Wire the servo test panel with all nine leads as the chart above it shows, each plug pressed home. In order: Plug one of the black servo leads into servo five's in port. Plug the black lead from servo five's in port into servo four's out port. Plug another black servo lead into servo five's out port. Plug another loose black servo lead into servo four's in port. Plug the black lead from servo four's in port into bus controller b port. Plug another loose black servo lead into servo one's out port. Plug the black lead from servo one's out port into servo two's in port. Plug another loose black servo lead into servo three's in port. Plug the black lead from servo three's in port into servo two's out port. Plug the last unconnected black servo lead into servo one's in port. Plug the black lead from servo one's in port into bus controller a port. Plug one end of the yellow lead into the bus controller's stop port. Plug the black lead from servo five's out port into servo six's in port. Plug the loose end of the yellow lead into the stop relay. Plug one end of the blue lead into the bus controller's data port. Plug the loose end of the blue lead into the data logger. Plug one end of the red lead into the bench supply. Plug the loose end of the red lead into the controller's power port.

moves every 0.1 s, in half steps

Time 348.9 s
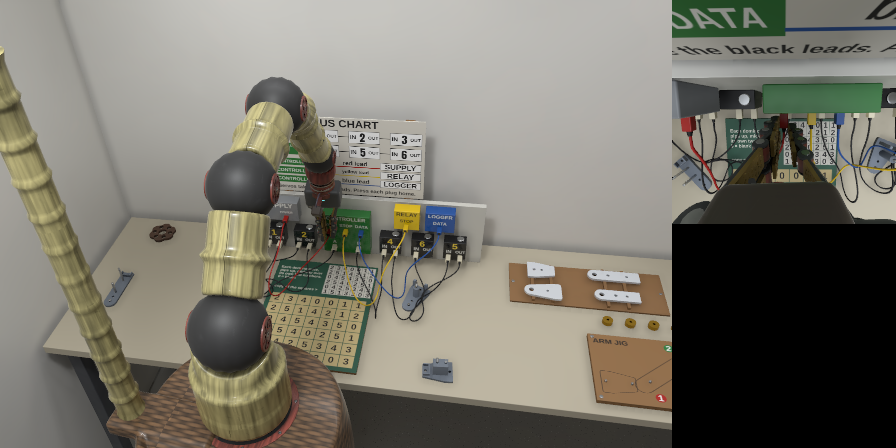C539 R482780590502599515599500484012e467638506

R505496518
R504496512
R503494507
R502494501
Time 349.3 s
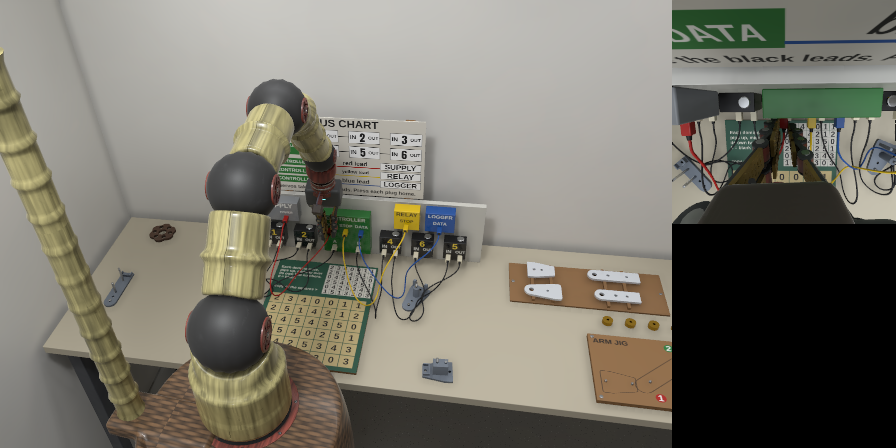C539 R482781591502599514599500484012e467639507

hold
hold
R502494501503498499514
R502494501503498499509
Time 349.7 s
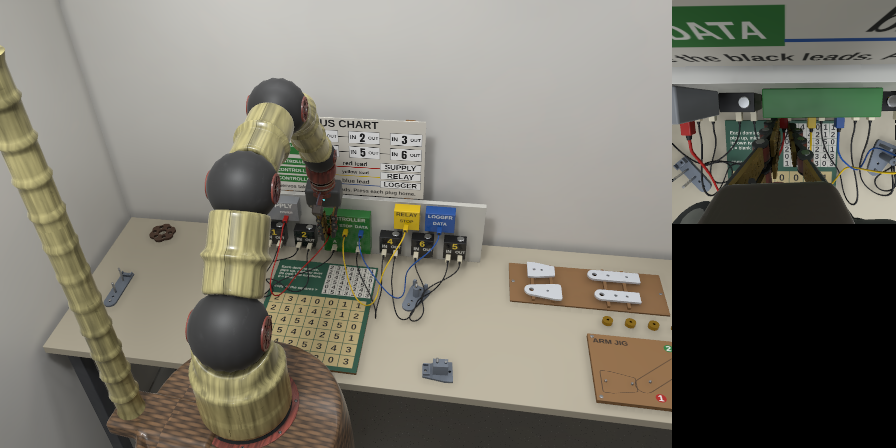C539 R482781591502599515599500484012e467638506

R502494501503500499500
hold
hold
hold
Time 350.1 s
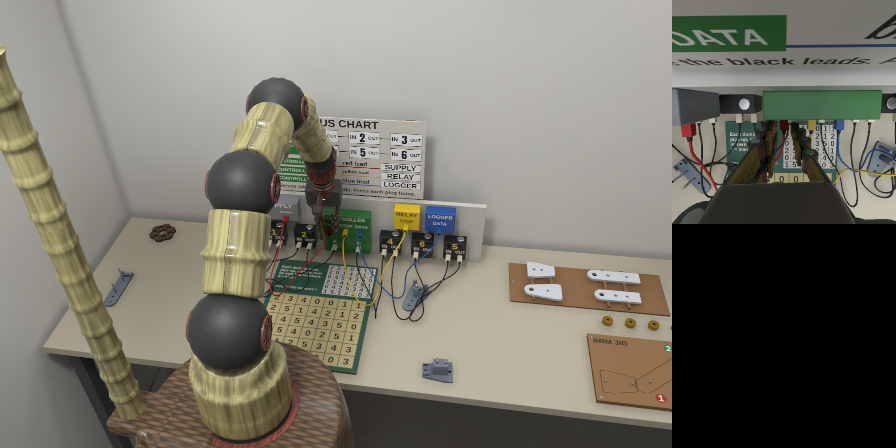C539 R482781592502599516599500484021e467638506

R499492494
R499476487
R496458478
R494440462
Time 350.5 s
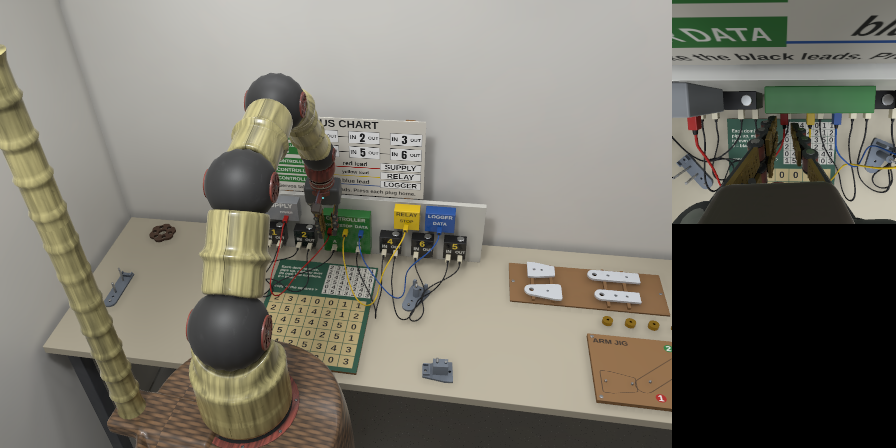C539 R482777590502599517599500484021e466633504

R491434446
R489430432
R487428423
R488430422
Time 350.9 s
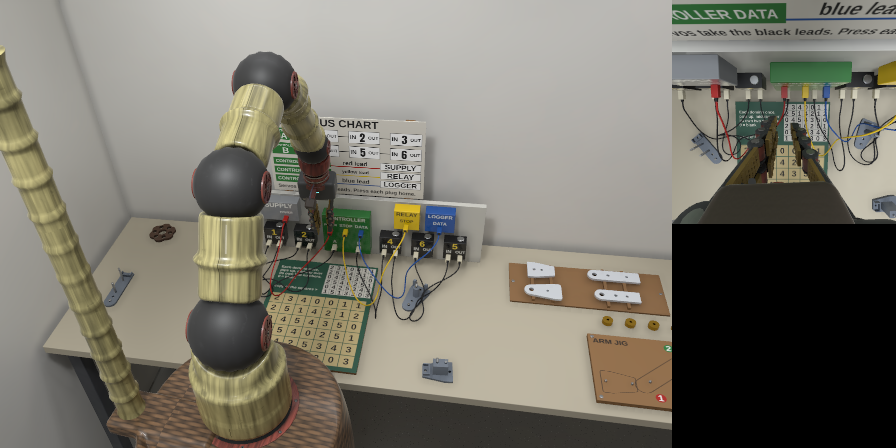C539 R479763577503598517599500484021e464618493

R488434426
R490444437
R492454448
R494468462
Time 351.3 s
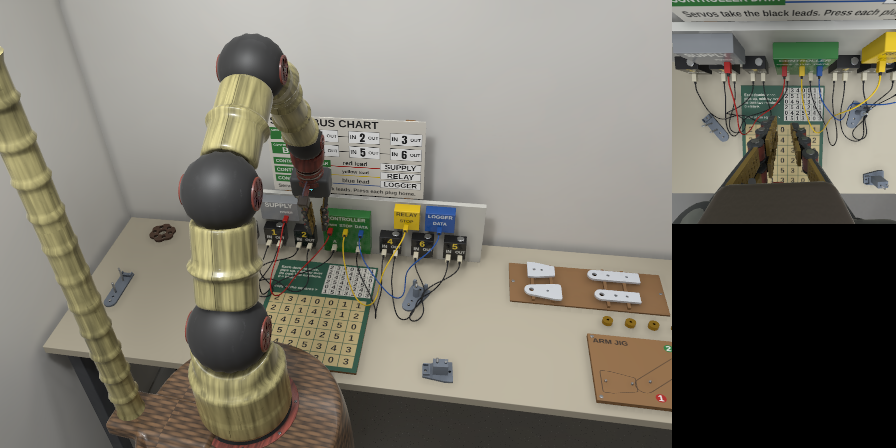C539 R477752565503598517599500484021e462606481

R496476473
R499484480
R500488486
hold
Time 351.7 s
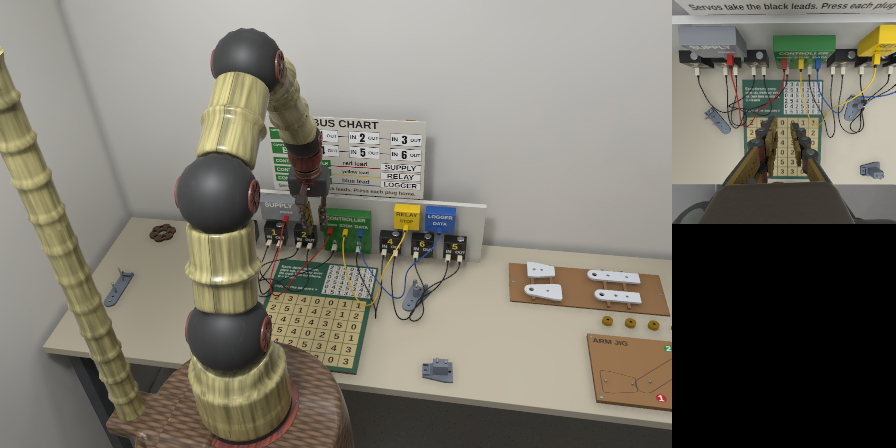C539 R476748560502599517599500484021e461603478

R501494496
hold
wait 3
R501496496
hold
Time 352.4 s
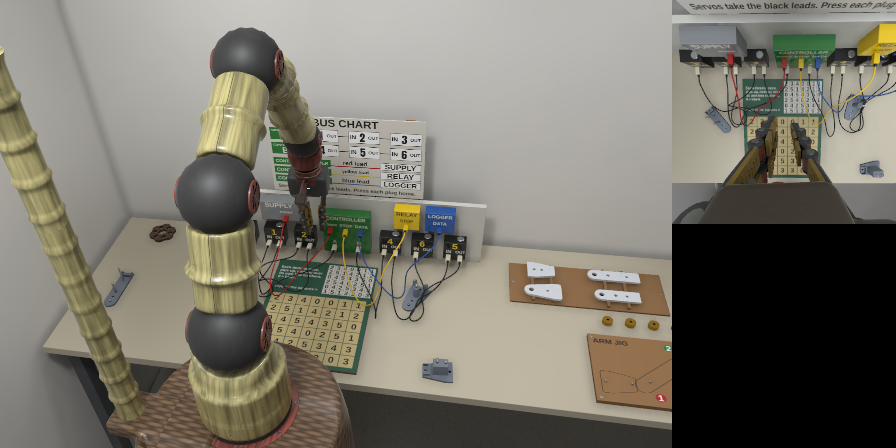C539 R476748560502599516599500484021e461602477

hold
hold
hold
hold
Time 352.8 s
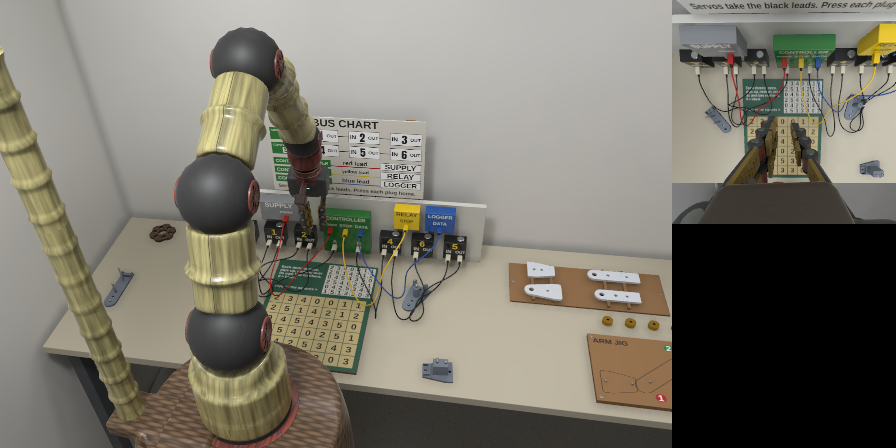C539 R476748559502599516599500484021e461602477

hold
R502496497
hold
hold
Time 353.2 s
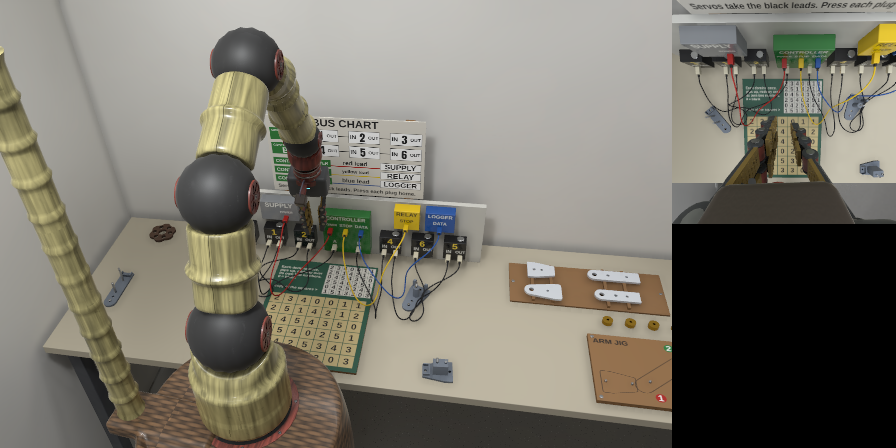C539 R476748559502599516599500484021e461602477

done
